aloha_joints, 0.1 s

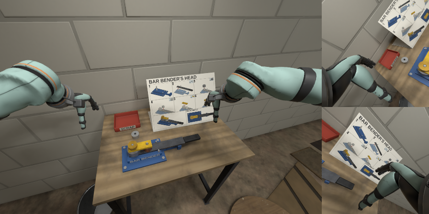R joints 106 76 -85 116 -130 81 -134, 524 -199 245, 0 0 -100, 100 0 0, 81, tips 13 -10 103, 18 89 104, 3 90 105. L joints 67 77 -34 123 104 -107 92, 484 249 258, 0 0 -100, -100 0 0, 81, tips 13 10 104, 18 -88 105, 3 -89 105. Torso joints 231. Base. Camera 157 0 549, 79 -1 -61, -1 -100 0
[1.178, 1.349, -0.598, 2.148, 1.816, -1.868, 1.609, 1.00, 0.013, 0.010, 0.104, 0.018, -0.088, 0.105, 0.003, -0.089, 0.105, 1.852, 1.325, -1.479, 2.026, -2.266, 1.410, -2.330, 1.00, 0.013, -0.010, 0.103, 0.018, 0.089, 0.104, 0.003, 0.090, 0.105, 0.231, 0.000, 0.000, 0.000]

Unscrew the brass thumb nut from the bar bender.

[1.183, 1.258, -0.659, 2.176, 1.737, -1.871, 1.655, 0.79, 0.013, -0.001, 0.105, 0.018, -0.076, 0.106, 0.003, -0.077, 0.105, 1.850, 1.323, -1.480, 2.022, -2.265, 1.408, -2.332, 1.00, 0.013, -0.010, 0.103, 0.018, 0.089, 0.104, 0.003, 0.090, 0.105, 0.230, 0.000, 0.000, 0.000]
